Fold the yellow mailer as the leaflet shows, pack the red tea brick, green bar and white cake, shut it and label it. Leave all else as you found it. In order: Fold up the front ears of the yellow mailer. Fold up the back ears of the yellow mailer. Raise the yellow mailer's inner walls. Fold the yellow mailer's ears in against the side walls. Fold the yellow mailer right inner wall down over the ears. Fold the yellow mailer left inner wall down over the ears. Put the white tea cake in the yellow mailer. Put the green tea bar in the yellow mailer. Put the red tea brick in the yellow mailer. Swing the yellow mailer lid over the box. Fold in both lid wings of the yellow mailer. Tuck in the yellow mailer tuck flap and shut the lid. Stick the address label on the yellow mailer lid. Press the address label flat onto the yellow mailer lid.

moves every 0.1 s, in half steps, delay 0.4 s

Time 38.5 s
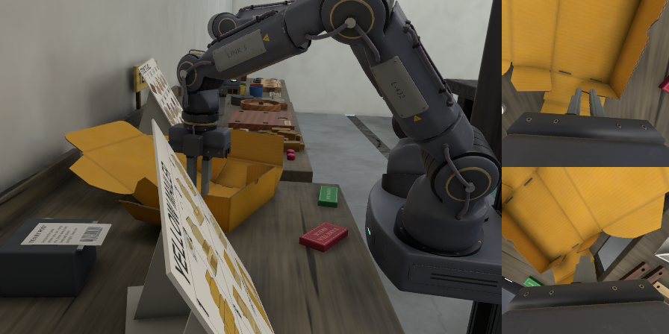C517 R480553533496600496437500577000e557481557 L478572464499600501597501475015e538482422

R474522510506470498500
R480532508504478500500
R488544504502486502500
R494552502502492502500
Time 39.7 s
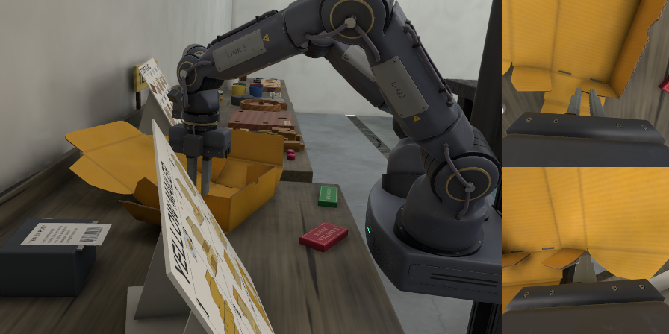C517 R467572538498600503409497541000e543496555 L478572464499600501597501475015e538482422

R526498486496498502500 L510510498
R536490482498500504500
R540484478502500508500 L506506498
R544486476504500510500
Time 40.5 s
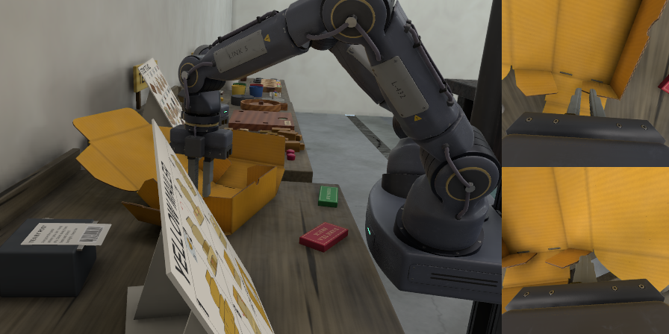C517 R474571535494600502409494541000e548489557 L479573464499600501597501475015e538482422

R544514478504500506500 L504506498500500500522
R526510486 L498504500
L492502500500500500536
R502502500 L488500500
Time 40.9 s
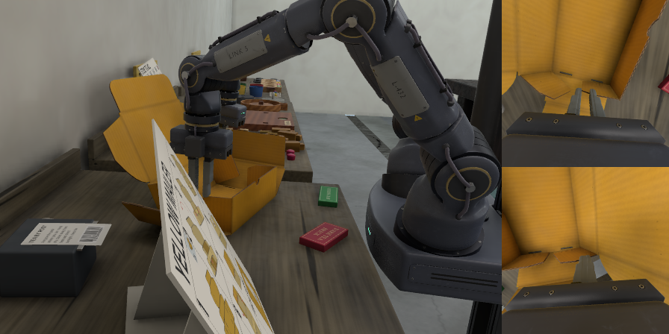C517 R482570530487599505410486541000e556481556 L479573464499600501597501475015e538482422

L488498502500502500532
L488500504
L486504506500502500509
L486504506
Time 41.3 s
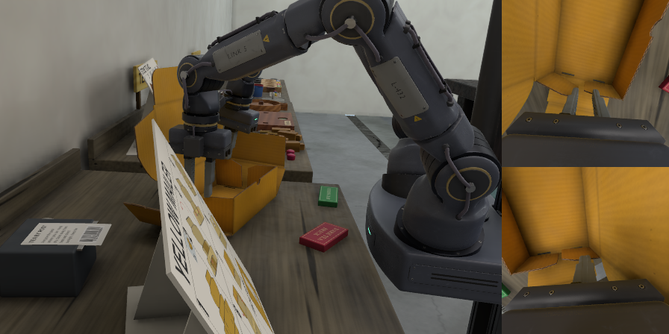C517 R488571527484599507410483540000e560478555 L478573464499600501597501475034e537483422

L488506506500502500495
L494506504
L498510502502500500492
L502512502
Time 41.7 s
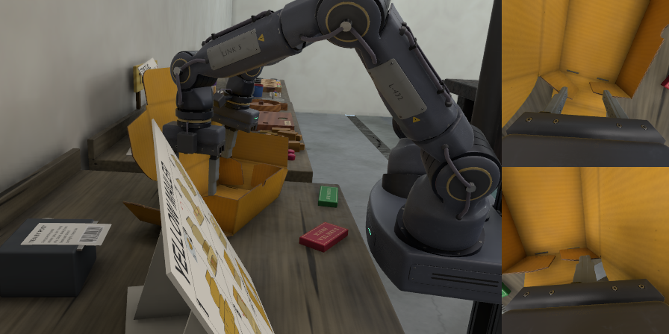C517 R488571527484598507410483540000e560478555 L475571464499600500597501475069e536484423

L504514500
hold
hold
hold
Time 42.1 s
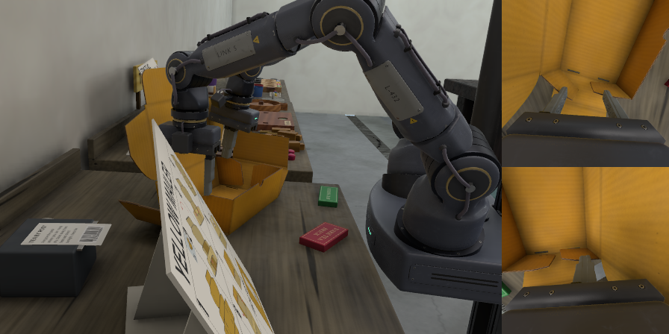C517 R488571527485599507410483540000e560478555 L473572464499600500597501475066e535485424

R500504502500500502500
hold
hold
R504506500 L506506498502502510500
R510506498500502500500 L506502498506502520500
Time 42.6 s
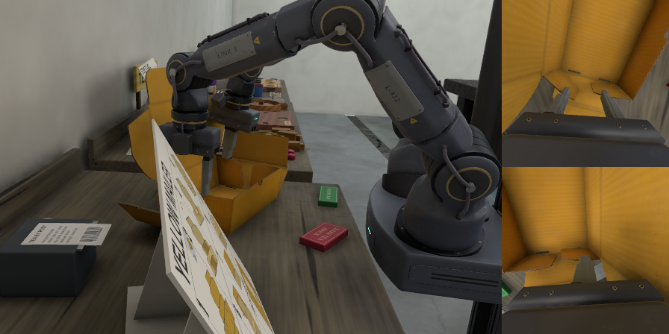C517 R488571527485599507410483540000e560478555 L473572464499600500597501475060e535485424

R516506494500504500500 L508500496506502522500
R516506496 L508498494506502520500
L506500494504502514500
R504504500 L504502496502502508500
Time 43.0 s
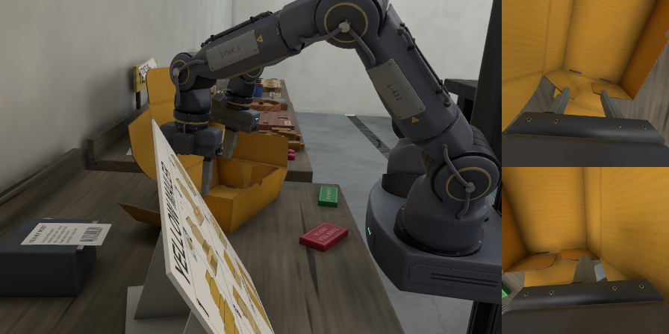C517 R489571526484598507410483540000e560478555 L473572464493600502596507474060e536484423

hold
L504504498
hold
hold
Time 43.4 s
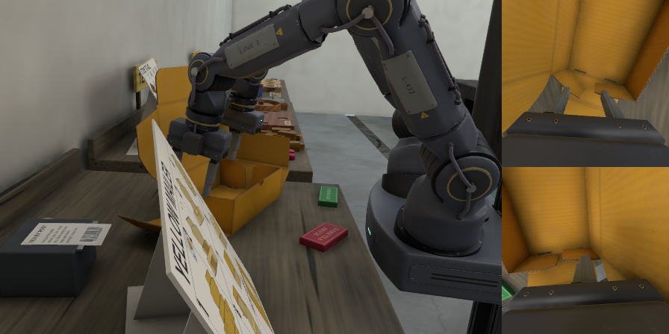C517 R491572526484598507411482542000e561477555 L473571464482598505595519474060e542480420

L502504496504496496511
L500504496508492490500
L498506494510490488500
L500506496510492488500
L502510496506494486500
L502512498504498484500
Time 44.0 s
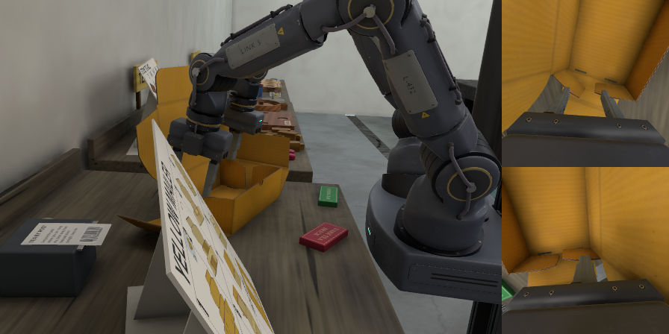C517 R491572526484598507411482542000e561477554 L473571463482598506595519475060e543479420

L504512500504500482500
L504512500504500484500
L504510500504500490500
hold
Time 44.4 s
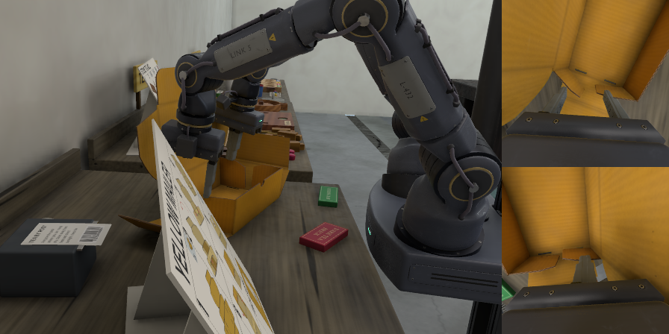C517 R491572526484598507411482542000e561477554 L473571462491599511598511481070e540482418

hold
L506508502500504500496
L510508506500510500490
L514508508498514500500
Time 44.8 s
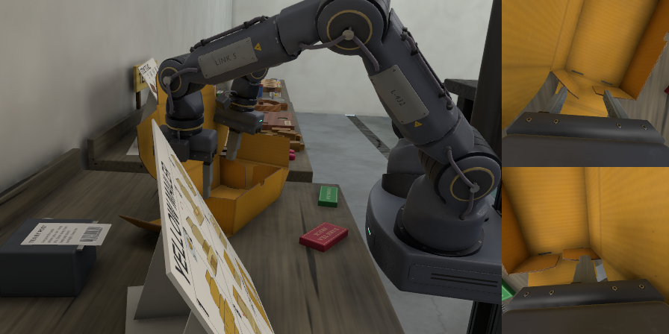C517 R491572526484598507411482542000e561477554 L472572462502599514598501482070e535486418

L516510510498514500500
L516510510498516500500
L516508508498516500500
L514510510498516500500
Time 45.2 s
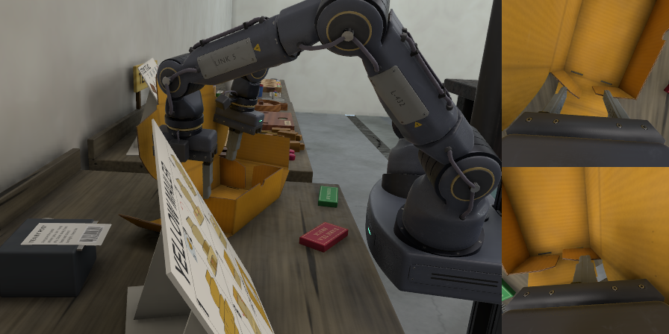C517 R491572526484598507411482542000e561477554 L473572463502599514598501479070e535486418

L514510508498516500500
L512510506498512500500
L510510502
hold
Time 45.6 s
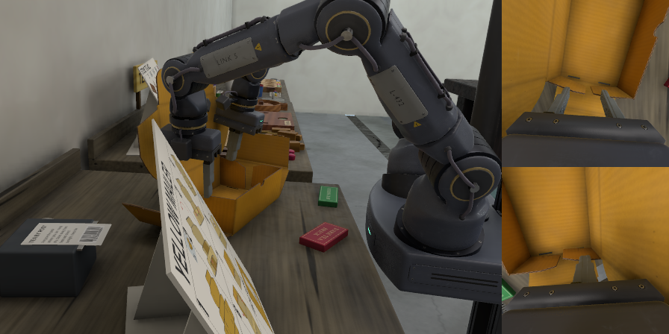C517 R491572526484598507411483542000e561477554 L475572465503599513595501468060e535486419

hold
R504496498 L508512500500502498496
R510486496500502500500 L506512500
R520466494500504498500
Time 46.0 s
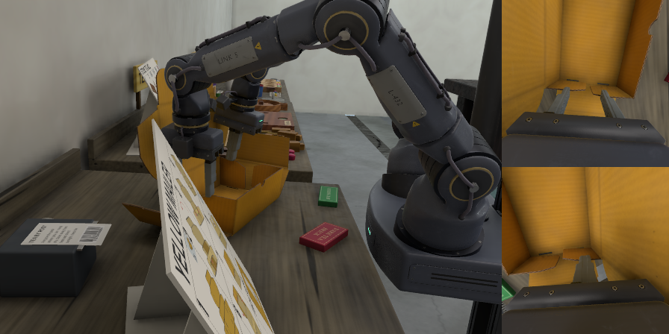C517 R491572526484598507411483542000e561477554 L476572466503599511592501461059e535486419

R528448494498506498540 L506512500500500500500
R534446500494514498540
R538450506490522496540
R538456512488530496540
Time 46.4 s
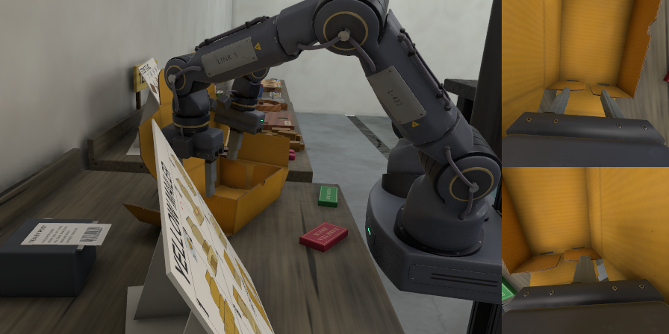C517 R492571525484598507411483542000e562477554 L476572466504599511592501460060e535486419

R536460516486534494540
R538462518486536494540
R538462516486534494534
R538460516484534494500
